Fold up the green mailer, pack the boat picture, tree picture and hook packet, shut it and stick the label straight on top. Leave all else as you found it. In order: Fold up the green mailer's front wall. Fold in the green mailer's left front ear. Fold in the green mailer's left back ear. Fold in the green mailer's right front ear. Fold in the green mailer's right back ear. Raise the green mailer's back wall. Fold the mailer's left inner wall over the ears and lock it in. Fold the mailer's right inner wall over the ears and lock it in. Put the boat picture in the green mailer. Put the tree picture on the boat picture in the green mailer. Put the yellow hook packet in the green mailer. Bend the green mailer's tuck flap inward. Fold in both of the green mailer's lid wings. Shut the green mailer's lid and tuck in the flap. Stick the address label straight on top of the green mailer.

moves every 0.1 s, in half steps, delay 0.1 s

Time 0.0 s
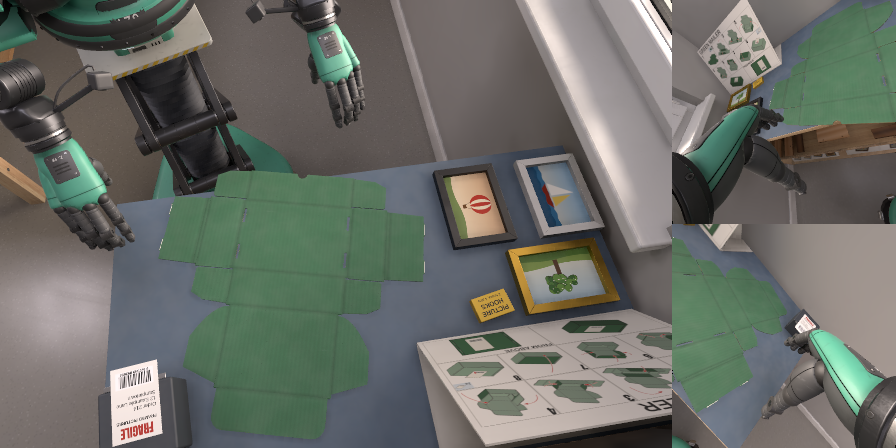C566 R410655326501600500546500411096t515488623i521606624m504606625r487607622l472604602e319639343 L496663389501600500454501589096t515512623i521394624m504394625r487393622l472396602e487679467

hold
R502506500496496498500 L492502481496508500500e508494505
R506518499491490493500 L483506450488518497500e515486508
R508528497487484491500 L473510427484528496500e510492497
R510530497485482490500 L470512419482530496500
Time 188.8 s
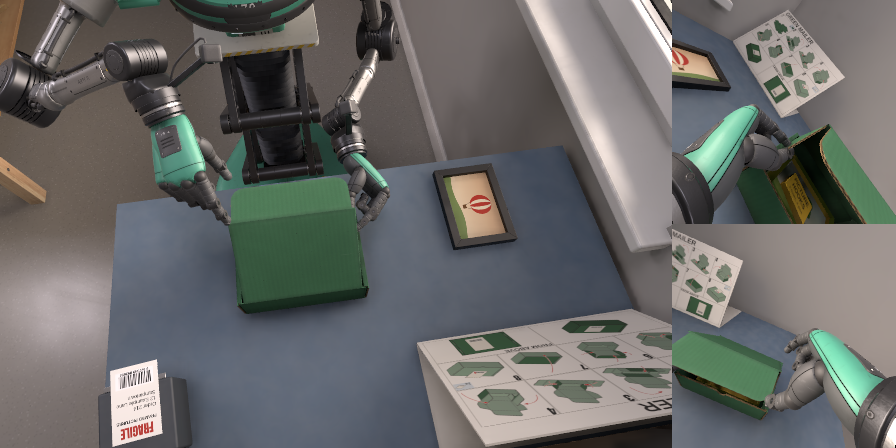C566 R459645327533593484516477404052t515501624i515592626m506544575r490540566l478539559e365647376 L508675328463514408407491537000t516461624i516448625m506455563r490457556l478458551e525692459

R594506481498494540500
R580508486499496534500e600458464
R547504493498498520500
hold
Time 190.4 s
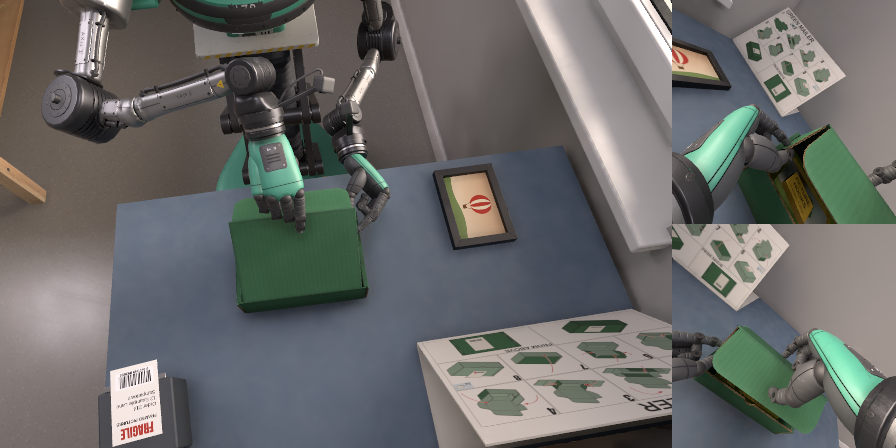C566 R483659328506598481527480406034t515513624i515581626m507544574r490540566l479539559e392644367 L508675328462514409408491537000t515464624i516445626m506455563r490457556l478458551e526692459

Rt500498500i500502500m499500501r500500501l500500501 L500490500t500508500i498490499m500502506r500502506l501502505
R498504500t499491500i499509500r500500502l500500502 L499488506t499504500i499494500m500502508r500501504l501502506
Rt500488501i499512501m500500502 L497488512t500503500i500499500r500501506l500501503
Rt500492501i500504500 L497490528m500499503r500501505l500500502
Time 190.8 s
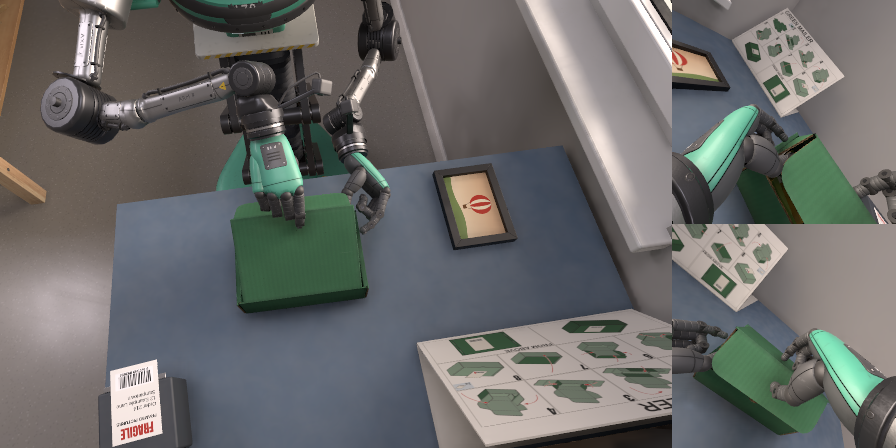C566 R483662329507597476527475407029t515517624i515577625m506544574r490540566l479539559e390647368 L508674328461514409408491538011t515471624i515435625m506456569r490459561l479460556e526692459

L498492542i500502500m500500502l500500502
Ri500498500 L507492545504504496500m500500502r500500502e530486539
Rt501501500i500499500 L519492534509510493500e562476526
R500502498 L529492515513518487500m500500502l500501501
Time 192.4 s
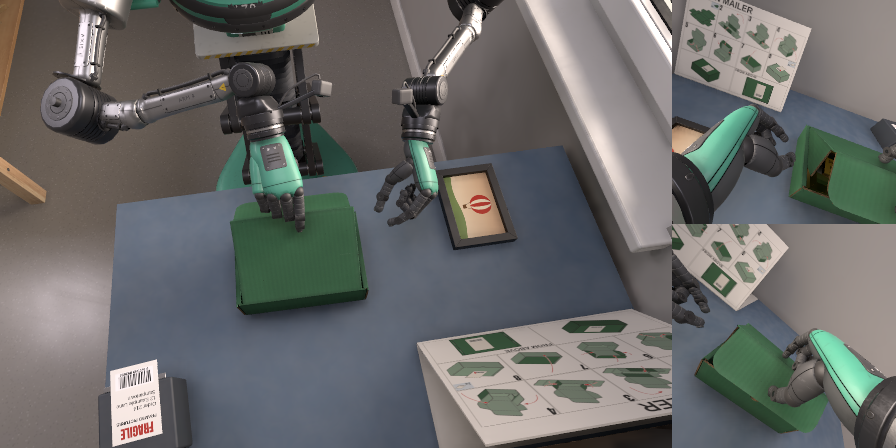C566 R483663329507597476527475407033t516514625i515580625m506544574r490540566l479539559e390647368 L523670331439562451439502579009t515470624i515436625m507457574r490460566l479461560e574653450

Rt499503499 L499490470500530478500
L495490467496532478500
L493490465494532477500
Rt499502500 L492490465494532477500
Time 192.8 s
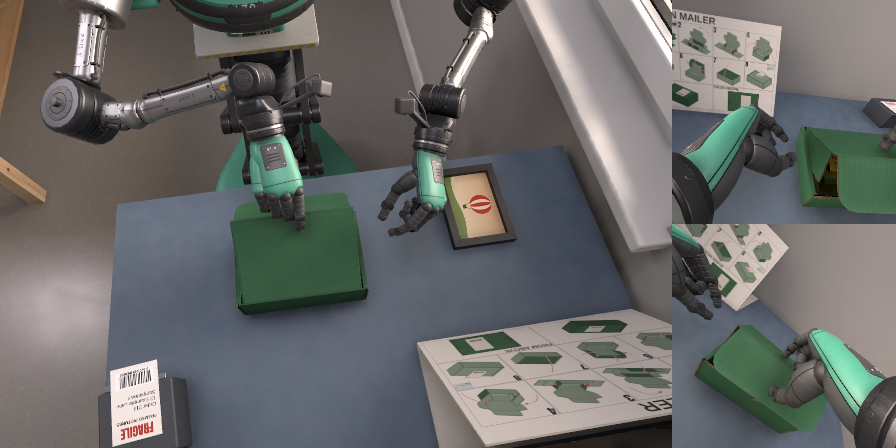C566 R483663329507597476527475407033t515514624i515580625m506544574r490540566l479539559e390647368 L524668326440571463455508589009t515470624i515436625m507457574r490460566l479461560e575650443

L492490465494532477500
L492492465494532477500
L492492465492532477500
L492490465492532479500
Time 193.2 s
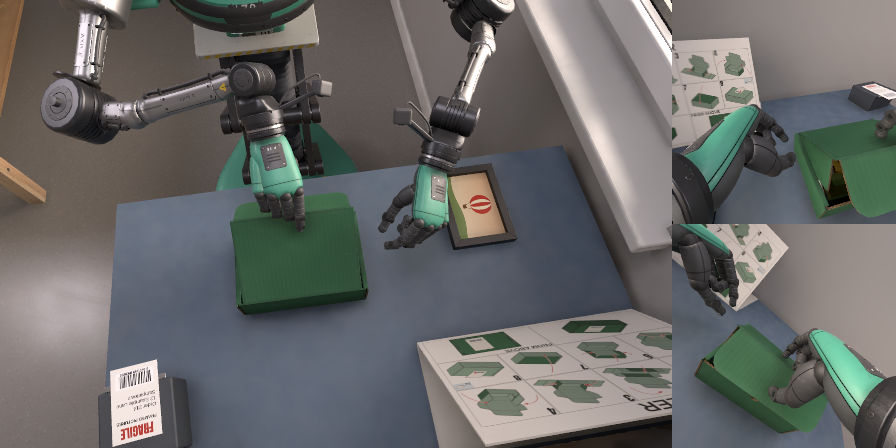C566 R483663329507597476527475407033t515514624i515580625m506544574r490540566l479539559e390647368 L523667319444579473478517596009t515470624i515436625m507457574r490460566l479461560e572651433

L492490465494532479500
Rt499501500 L487492467494532479500
L485494466492532479500
L481496466492534481500
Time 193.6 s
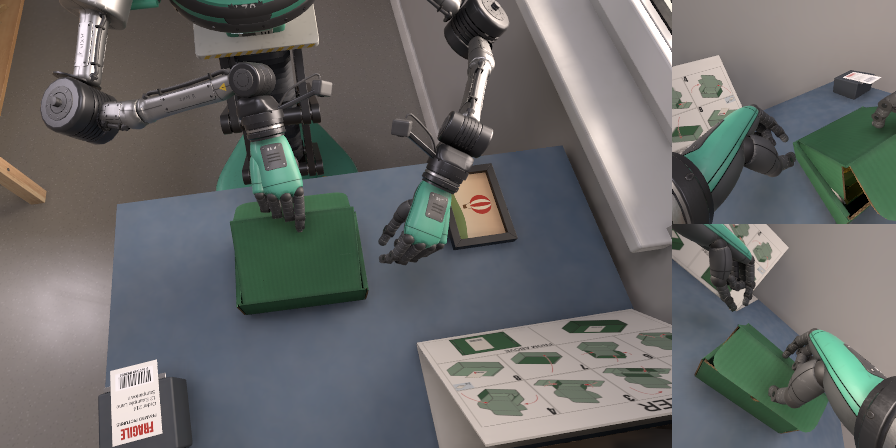C566 R483663329507597476527475407033t515514624i515580625m506544574r490540566l479539559e390647368 L521665312452586483506523597009t515470624i515436625m507457574r490460566l479461560e568651423

L477500466492534483500
Rt499501501 L465504466491534487500
L453510467491534493500
L439518468490536499500
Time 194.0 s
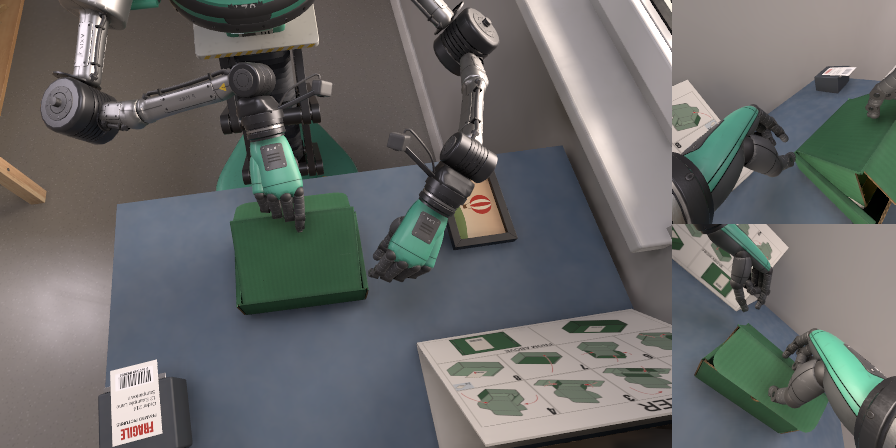C566 R483663329507597476527475407033t515514624i515580625m506544574r490540566l479539559e390647368 L517665305459590488531526591009t515470624i515436625m507457574r490460566l479461560e561651412

L433524467490536501500
Rt499500500 L433526469490536503500
L437524471490532503500
Rt499500499 L458528482494522501500
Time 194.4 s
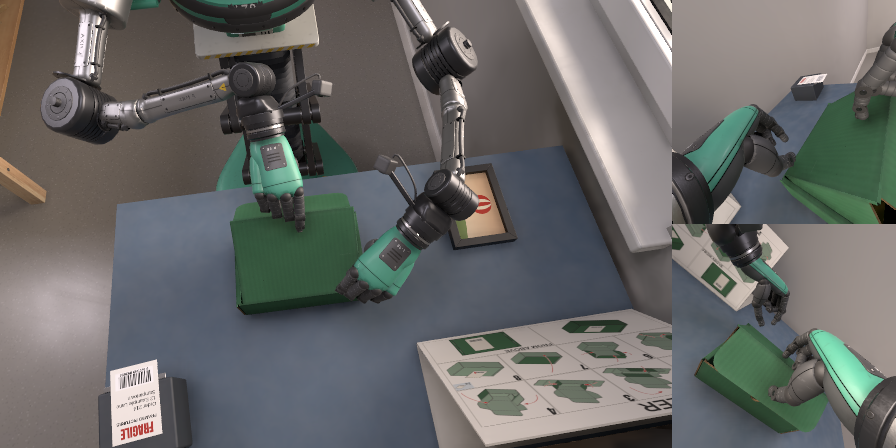C566 R483663329507597476527475407033t515514625i515580625m506544574r490540566l479539559e390647368 L506668300457590493551531581009t515470624i515436625m507457574r490460566l479461560e550652401

Rt499500499 L479530492
L496532500
L500534502
R501508494496500500500 L502526502
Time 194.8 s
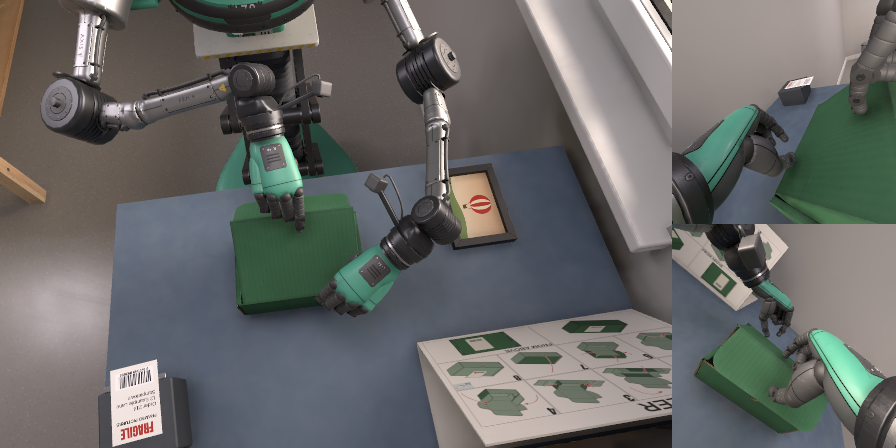C566 R483663329507597476527475407034t515513624i515580625m506544574r490540566l479539559e390647368 L498674296456589495560534572007t515469624i515436625m507457574r490460566l479461560e543652397

R499518488494500499500 L500518502500500500500t500505502
R500524480e494502501 L498512500t500510503
R502524478500500500500 Lt499512503
R503520474506500501500 Lt499513503
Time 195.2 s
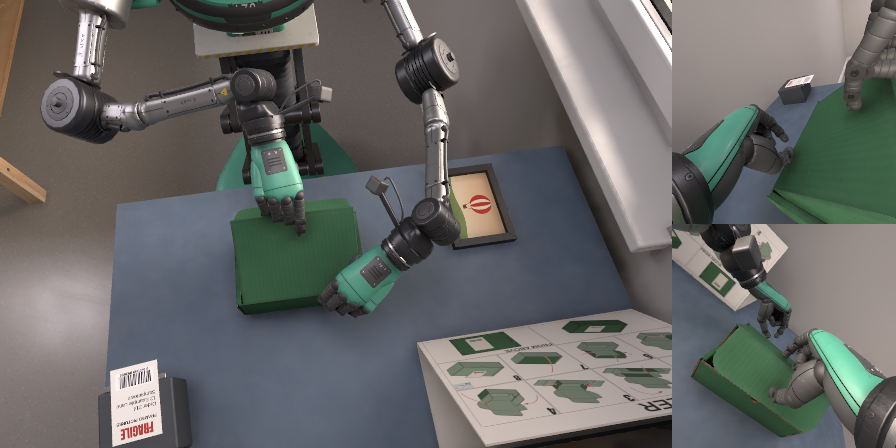C566 R483665328507596473527473408035t515513624i515580625m506544574r490540566l479539559e389647368 L499676297455589494560535572001t516462622i515436625m507457574r490460566l479461560e543653397

R505518472514500503500 L498512502t499515503
R503512474514500503500 Lt499516504
R502508482510500503500t500505500i500497500 Lt499517504
R501504490504500500500t500511500i500492500m500500498r500500498l500500499 Lt499518504
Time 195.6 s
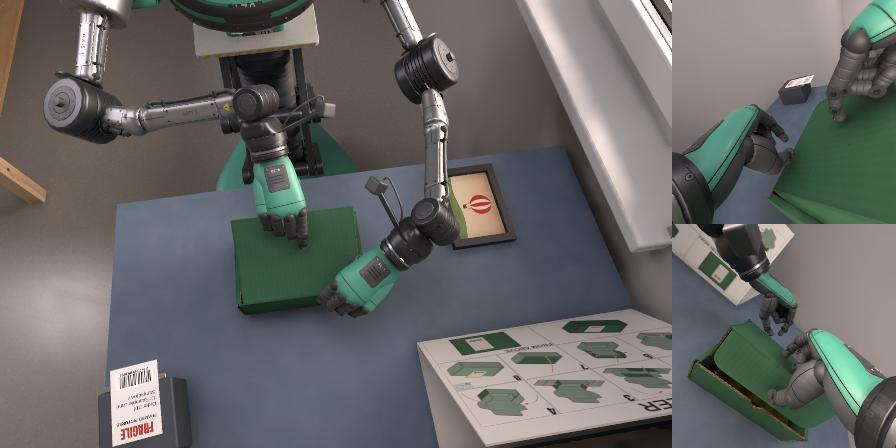C566 R484668324506598479527479406038t515510624i515581625m506544574r490540566l479539559e391647368 L498676296455589494560535572002t515464622i515436625m507457574r490460566l479461560e543653397

Rm500500497r500500497l500500497 Lt499519503
Ri500495500m500500497 Lt499520503
Rm500500497r500500497l500500498 Lt499521503
Rm500500497r500500497l500501498 Lt499522503
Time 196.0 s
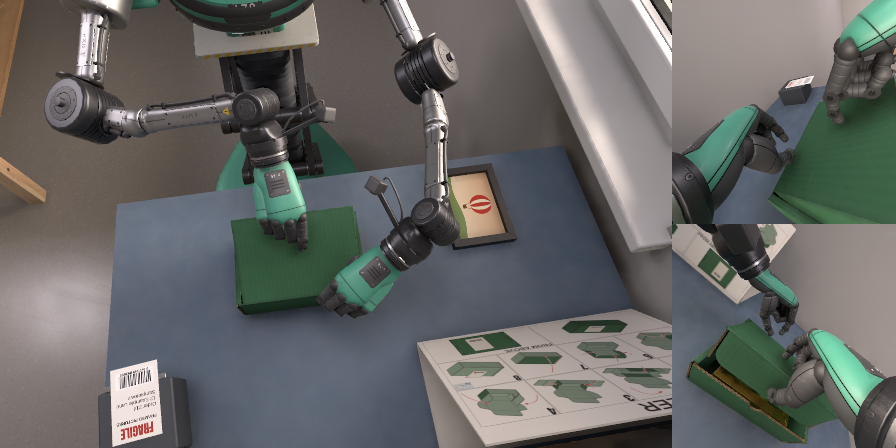C566 R484669322505598482527481406035t516511625i515578626m506544571r490540563l479539557e392647368 L498676296455589494560535572003t515465623i515436625m507457574r490460566l479461560e543653397

Rt499507499m500500497l501501498 Lt499523503
R498506500496500500500t499505500i500499500m500500497r500501498 Lt500524503
R497516506486500497500t499504500m500500499l500500499 Lt500525503
R494524516482502494500t499504500i501500500m500500501r500501500l500500501 Lt500526503
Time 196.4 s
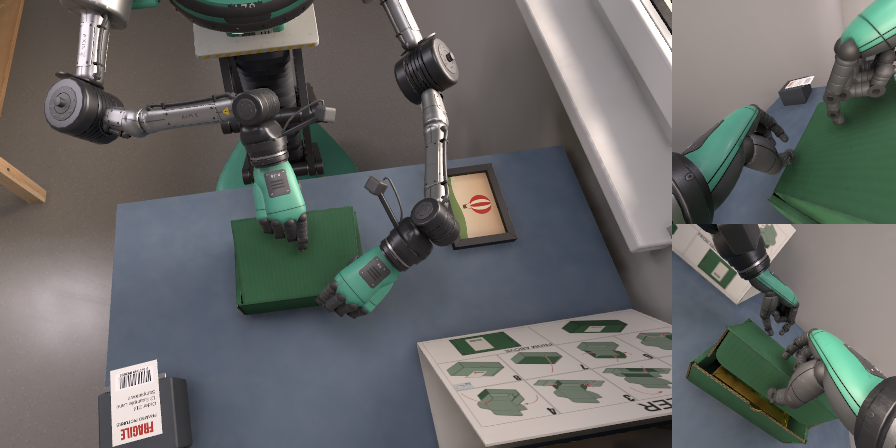C566 R484669322505598481527480406035t516511624i515578626m506544568r490540561l479540555e392647368 L498676296455589494560535572004t515465623i515436625m507457574r490460566l479461560e543653397

R494526521484502496500t499504500m500500502r500500501
R496520522496500500500t499505500m500500503r500500502l500499502 Lt499527502
R498514520516500506500t498509499i500491499m500500501 Lt499527502
R498510518529500507500t499510499
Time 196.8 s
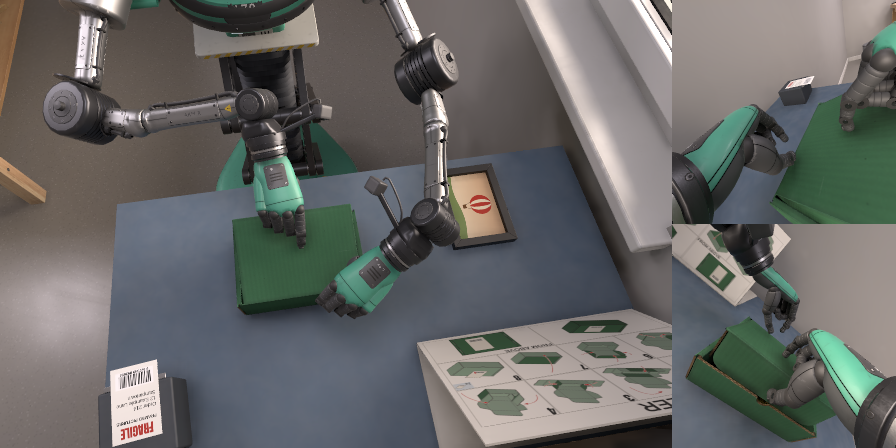C566 R483673326508596472526471408039t515509625i516582626m506544569r490541561l479540556e388651370 L498675296455589494560535572008t516469625i515436625m507457574r490460566l479461560e543653397

R500516518531500509500t500509499l501500500 Lt498521501
R500522518527500507500t501507500i501492500e513496495 L502514502
R501524514521500506500t501506500i501494500m500500499r499500499l500501498 L504500502t497518501
R501520508516500504500t500494500i499505500m500500505r500500502l500500502 L506488501t496517501
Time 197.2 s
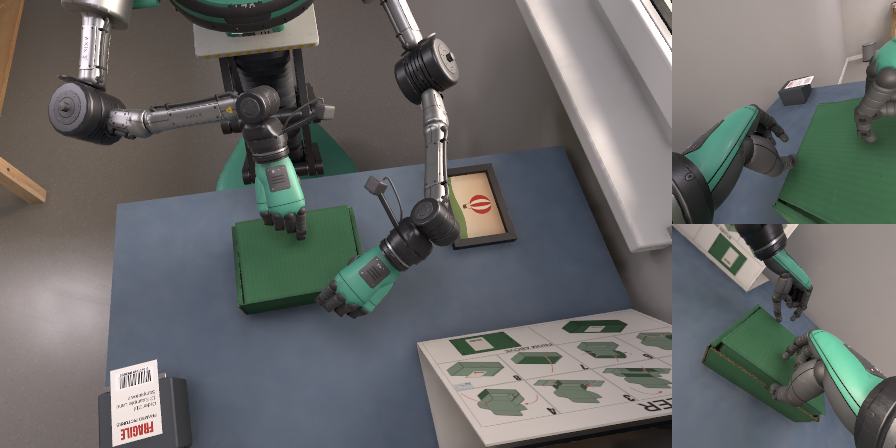C566 R482675330503599488527488404027t515518624i515576625m506544570r490541562l479539556e391650369 L498675296455589494560535572013t517474625i515436625m507457574r490460566l479461560e543653397

R501516506510500503500t500493500i499507500r500500502 L506476501
R502510504506500503500i499509500l500500503 L504480500t497506500
R500504502i500507500r500500502l500500502 L502486500t500490499
Lt502483499
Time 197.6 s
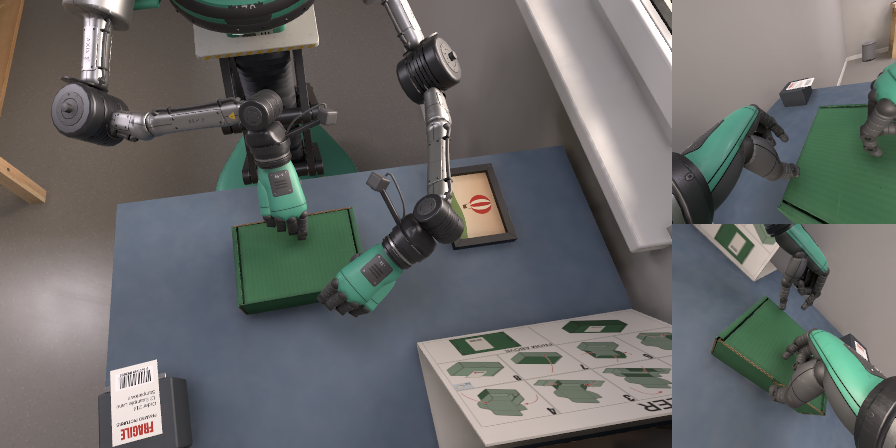C566 R482679332501600498527498404032t515514624i515579625m506544574r490541564l479540558e392651369 L499672296456589495560534572029t513490626i515436625m507457574r490460566l479461560e543652396

L500500498500502500500t502484498
Rr500499501
L500500500t501495499
R500500500 L500500500t500498500
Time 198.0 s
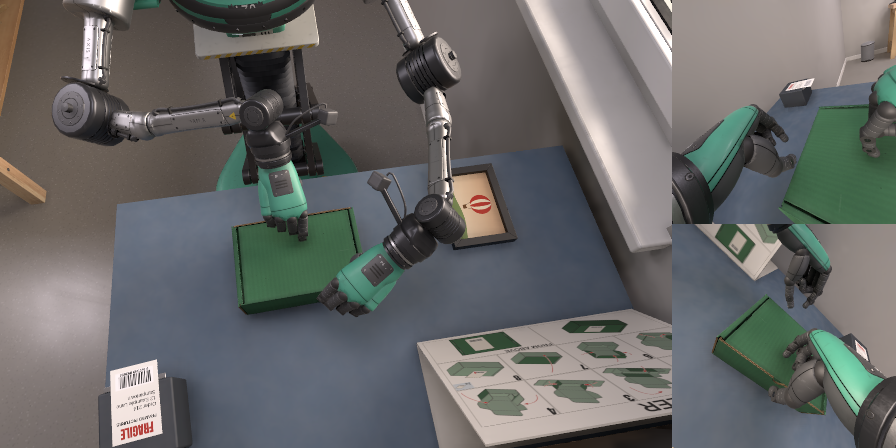C566 R482679332500600498527498404034t515514624i515582625m506544574r490541565l478539560e392651369 L499672296456589495561534572011t515472624i515436625m507457574r490460566l479461560e543651396

Ri500502501
Ri500501501
hold
Ri501500500
hold
R500504498i500499500 L500496500
R502506496i500499500 L500490500
L500478500
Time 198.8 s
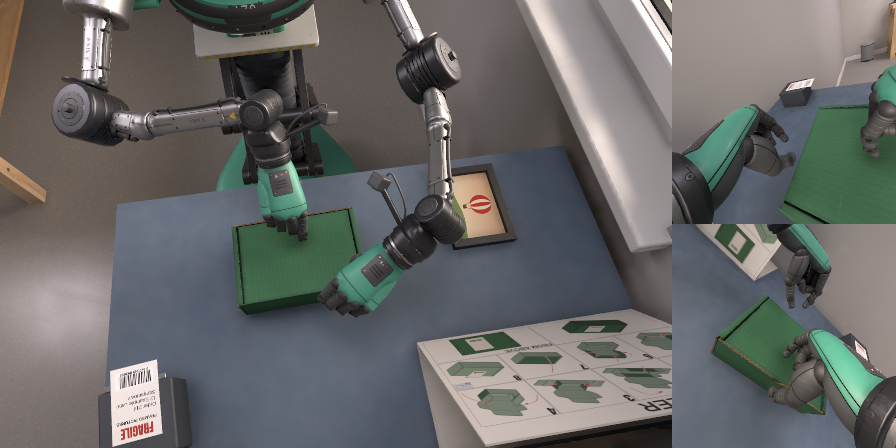C566 R482679332500600498527498404034t515514624i515582626m506544574r490540566l478539560e392651369 L499672296456589495561534572009t515471624i515436625m507457574r490460566l479461560e543651396

L502472498
L502480498
hold
L500500500
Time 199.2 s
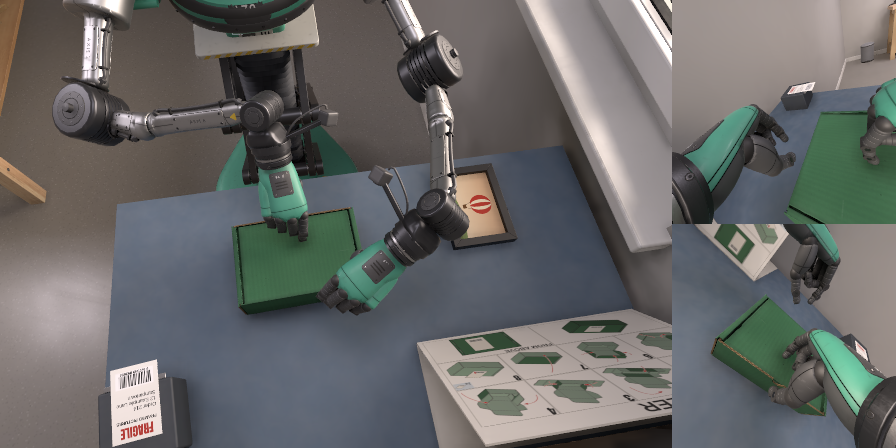C566 R483679332500600498527498404034t515514624i515580626m506544574r490540566l478539560e392651369 L499667296456589495561534572009t515470624i515436625m507457574r490460566l479461560e543650395

hold
hold
R491482507 L509498511488506497500t500498500i500502500
R481462512500500500500 L516494522477512494500t501494499i501505499m500500499l500500499
R473454511490502501500 L521494530471516493500t500498500i500501500m499500500l500499500
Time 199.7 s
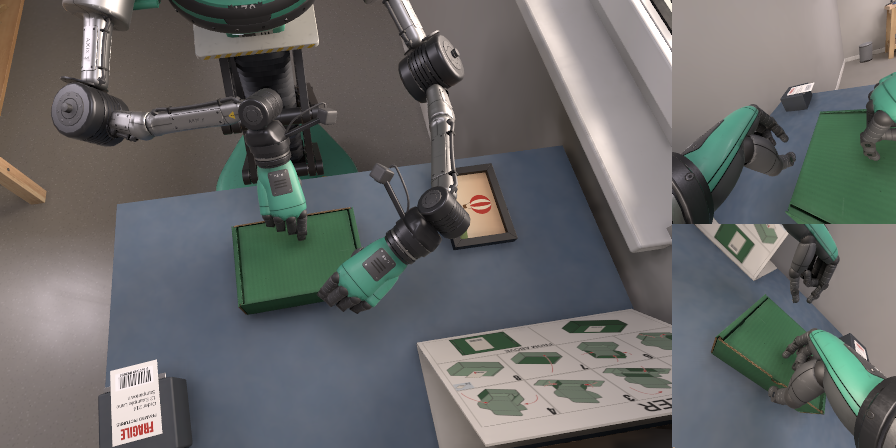C566 R481677332500600498527498404034t515514624i515581626m506544574r490540566l478539560e392651369 L500667297457590492563536568008t515469624i515437625m507457574r490460566l479461560e544650396

R469466505481502504500 L519492530471518493500t500496499i500504499l500499500
R466478497473504507500i500499500 L517492528471518493500t501489497i502511497m500500498r500500498l500500498
R463486488467506509500 L516492524473516493500t500499500i500501500m501500500r500500501l500501500
R463492488465508508500 L511496515482510494500t501493498i501505498m500500499r500500499l500500499
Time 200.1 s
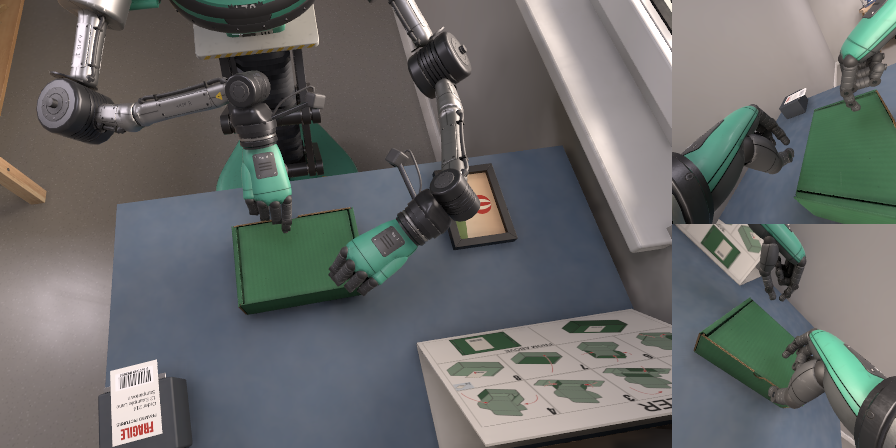C566 R476671333498599487525488404034t515514624i515581626m506544574r490540566l478539560e387648369 L503666302459589480572545554000t516464623i516443624m506457574r490460565l479460559e549655402

R463492488465508508500 Lt499506502i499494502m500500501r500500501l500500501
R463492488465506508500e474488501 L500498502500502500500
R463492486465506508500 L498500500i499495502m500500501
R463492486465506508500
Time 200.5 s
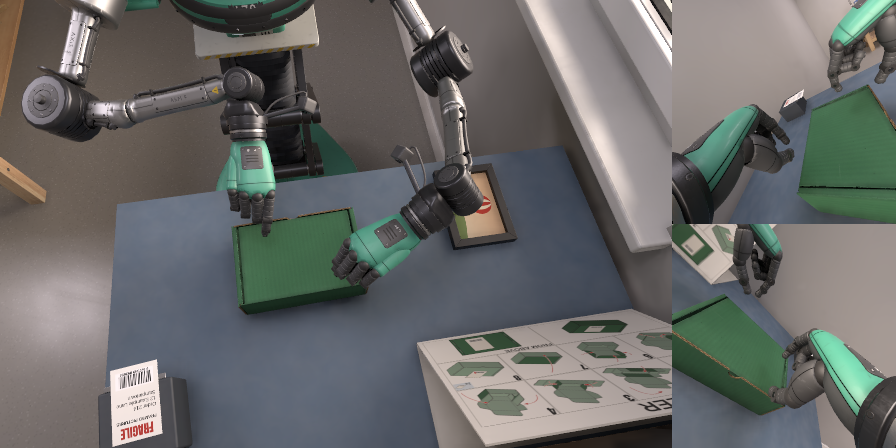C566 R467669329490591460522463410033t515514624i515580626m506544574r490540566l478539560e382647369 L505665304460588475575547547002t515465624i516441625m506456574r490460566l478461559e551656404

R463492488465506508500
R463494488465508508500
R465494488467508507500
R479496492478504504500
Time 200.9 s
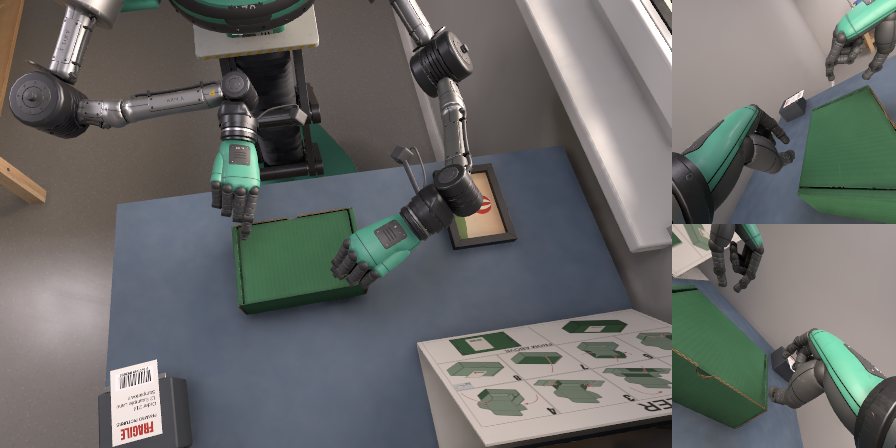C566 R460667325483578440520443420033t515514624i515580626m506544574r490540566l478539560e377646370 L505665303460588475575547547003t515466624i516440625m506456574r490460566l478461559e551656404

hold
R498500500
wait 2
Rt500499501i500502500
Rt500494501i501508501m499501511r500499505l501499501
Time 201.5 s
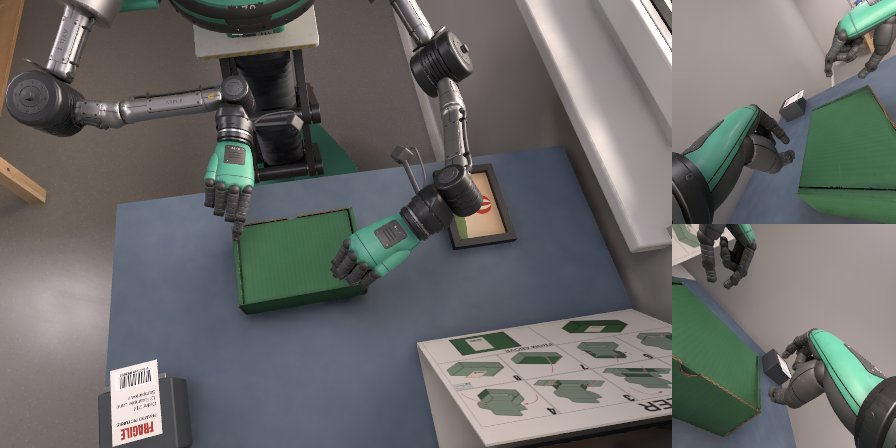C566 R458666324482574435520438424033t515514624i515580626m506544574r490540566l478539560e375646371 L505665303460588475575547547003t515466624i516440625m506456574r490460566l478461559e551656404

Rt500485501i503515501m498510532r499501524l502497513
Rt500481500i505521499m498539547r496528550l499509538
Rt500481498i505514498m498559537r496561549l493541546
Ri503510498m500551517r498559528l491565527
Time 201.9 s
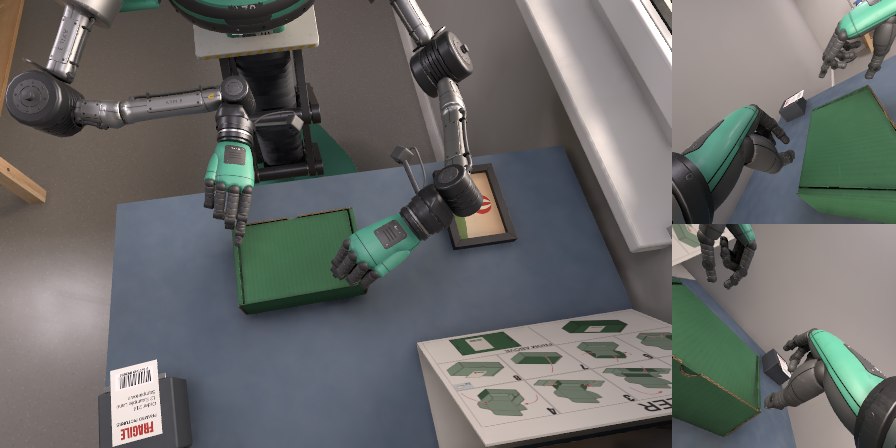C566 R458666324482574435520438424072t515496625i519600626m504566618r488551607l479540588e375646371 L505665303460588475575547547003t515466624i516440625m506456574r490460566l478461559e551656404

Rm500524503r501540505
Rm500509499r501516498l499527494
Rl501508496
R484498494494500495500t500505501i500495500m500496499r500494499l501491504
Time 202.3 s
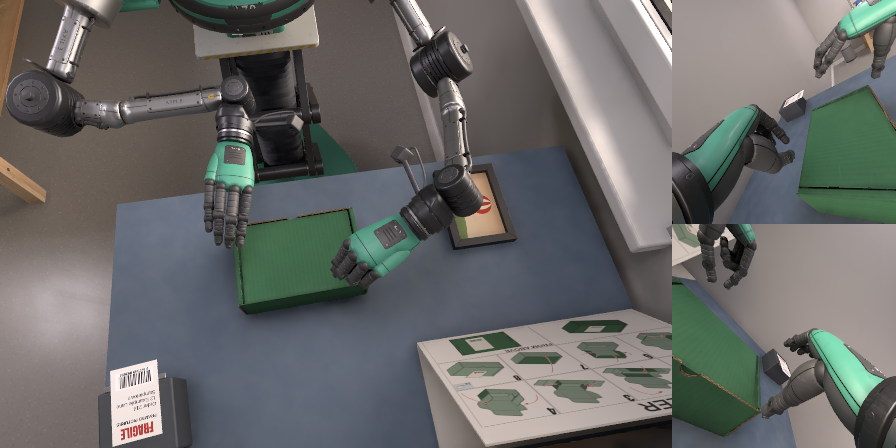C566 R458666324482574435520438424096t515488623i521604625m504605626r488605622l472602604e375646371 L505665303460588475575547547003t515466624i516440625m506456574r490460566l478461559e551656404

R455492483483496486500t500510502i500489501m500489500r500489500l500493503e441490522
R432490475476494479500t500514501i500490500m500488500r500489500e414486537
R426488472474494477500t500512500i500494499m500488500r500488500l500496502e411486545
R436494473478494480500t500509500i500494499m500488500r500489500l500491503e427488543
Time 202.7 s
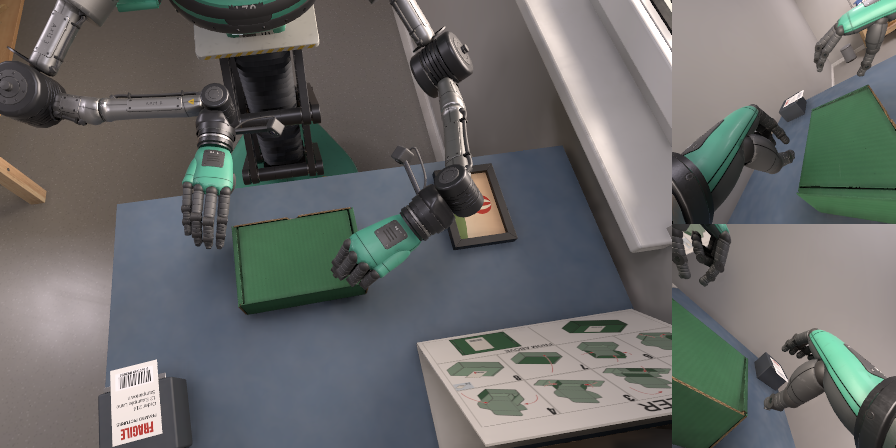C566 R449665320491567427515428432078t515500625i521592626m504594625r488594622l472595607e365645375 L505665303460588475575547547003t515466624i516440625m506456574r490460566l478461559e551656404

R449494473484494484500t500510500i500490500m500488500r500489500l501486502
R459498472489494489500t500511500i500490500m500488500r500488500l501486501 L502500500
R463500472493494491500t500510500i500489500m500488500r500488500l500489500
R467502472497496494500t500509500i500489500m500488500r500488500l500489500
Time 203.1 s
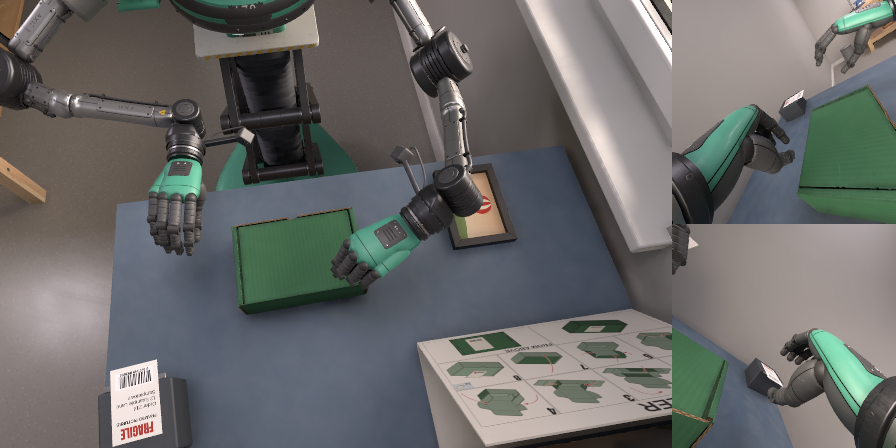C566 R440664315499560420510421440056t515511625i521583626m504581625r488581622l473581609e353642383 L505665303460588475575547547003t515466624i516440625m506456574r490460566l478461559e551656404

R471500471498496496500t500509500i500488500m500488500r500488500l500489500
R475502471500496496500t500510500i500488500m500495500r500494500l500496500
R477502471502494498500t500510500i500493500m500495500r500495500l500497500
R479502474t500505500i500496500
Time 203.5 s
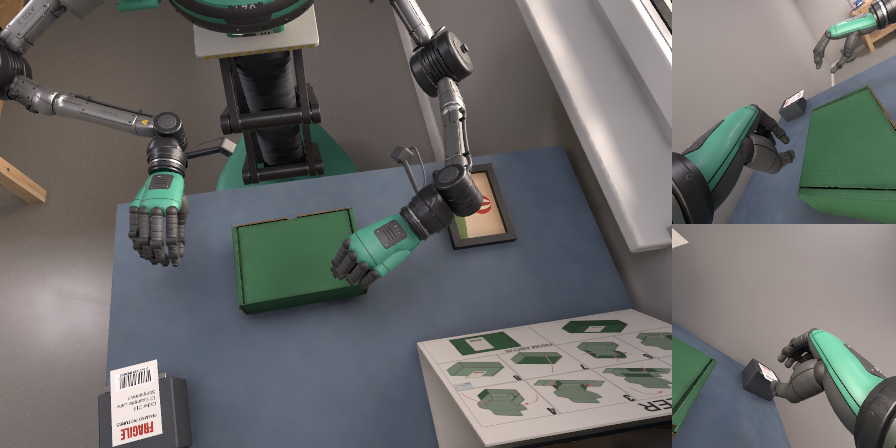C566 R434664309505559420509420441028t515524625i521567626m504567625r488567622l473569609e348640387 L505665303460588475575547547003t515466624i516440625m506456574r490460566l478461559e551656404

R477502471502496498500t500502499i500497499m500498499l500498500
R479504474504496498500t500502500i500499500m500499500
R477504471504496498500
R479502474502494498500t500501500
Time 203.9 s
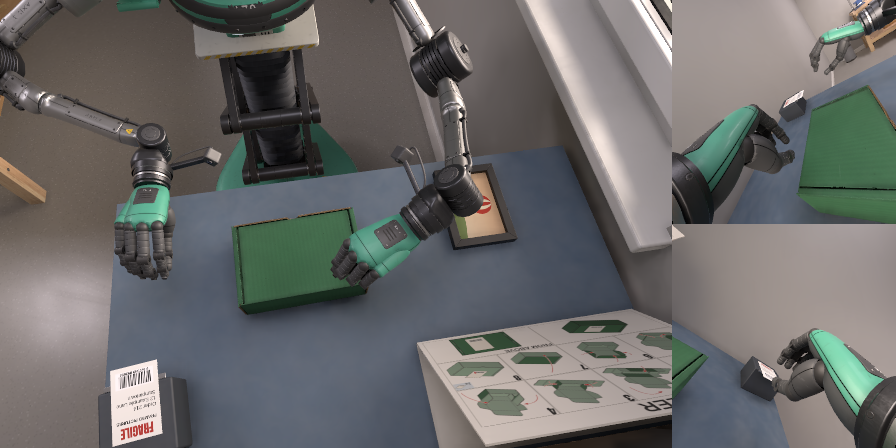C566 R429665303507561421511421440021t515528625i521564626m504564625r488565622l472567609e345639389 L505665303460588475575547547003t515466624i516440625m506456574r490460566l478461559e551656404

R477502471502494500500
R479502474502496500500
R479504474504496498500
R479504474504496498500e494488503
